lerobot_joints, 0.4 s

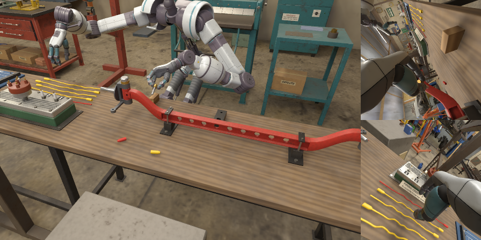R joints 100 48 -47 100 62 -83 17, 826 -255 1022, 3 -6 -100, 93 37 0, 55, tips 21 21 153, 30 96 155, 6 96 154. L joints 27 46 4 143 25 -51 -52, 644 311 956, 87 39 -29, -41 91 0, 7, tips 23 -41 153, 30 -66 154, 5 -71 155. Torso joints 357. Base. Camera 1494 1160 1578, -64 -51 -58, -62 78 -1
{"right_j1.pos": 99.6, "right_j2.pos": 48.2, "right_j3.pos": -47.1, "right_j4.pos": 100.1, "right_j5.pos": 62.2, "right_j6.pos": -83.1, "right_j7.pos": 17.5, "right_grip.pos": 46, "right_thumb_x.pos": 21.1, "right_thumb_y.pos": 20.7, "right_thumb_z.pos": 153.1, "right_index_x.pos": 29.9, "right_index_y.pos": 95.6, "right_index_z.pos": 154.7, "right_middle_x.pos": 6.1, "right_middle_y.pos": 95.7, "right_middle_z.pos": 154.2, "left_j1.pos": 27.4, "left_j2.pos": 45.8, "left_j3.pos": 3.6, "left_j4.pos": 142.6, "left_j5.pos": 25.3, "left_j6.pos": -51.3, "left_j7.pos": -51.5, "left_grip.pos": 6, "left_thumb_x.pos": 22.7, "left_thumb_y.pos": -40.8, "left_thumb_z.pos": 152.9, "left_index_x.pos": 30.2, "left_index_y.pos": -65.9, "left_index_z.pos": 153.9, "left_middle_x.pos": 5.0, "left_middle_y.pos": -71.4, "left_middle_z.pos": 155.3, "t1.pos": 357.3, "forward.pos": 0.0, "left.pos": 0.0, "turn_left.pos": 0.0}

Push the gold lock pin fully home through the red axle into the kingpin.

{"right_j1.pos": 99.5, "right_j2.pos": 48.2, "right_j3.pos": -47.1, "right_j4.pos": 100.2, "right_j5.pos": 62.2, "right_j6.pos": -83.0, "right_j7.pos": 17.5, "right_grip.pos": 46, "right_thumb_x.pos": 21.2, "right_thumb_y.pos": 20.5, "right_thumb_z.pos": 153.1, "right_index_x.pos": 29.8, "right_index_y.pos": 95.3, "right_index_z.pos": 154.7, "right_middle_x.pos": 6.2, "right_middle_y.pos": 95.7, "right_middle_z.pos": 154.2, "left_j1.pos": 31.0, "left_j2.pos": 38.1, "left_j3.pos": -7.7, "left_j4.pos": 138.1, "left_j5.pos": 10.9, "left_j6.pos": -35.8, "left_j7.pos": -60.8, "left_grip.pos": 0, "left_thumb_x.pos": 23.2, "left_thumb_y.pos": -55.5, "left_thumb_z.pos": 148.0, "left_index_x.pos": 29.5, "left_index_y.pos": -59.5, "left_index_z.pos": 151.5, "left_middle_x.pos": 6.1, "left_middle_y.pos": -61.5, "left_middle_z.pos": 150.4, "t1.pos": 358.1, "forward.pos": 0.0, "left.pos": 0.0, "turn_left.pos": 0.0}
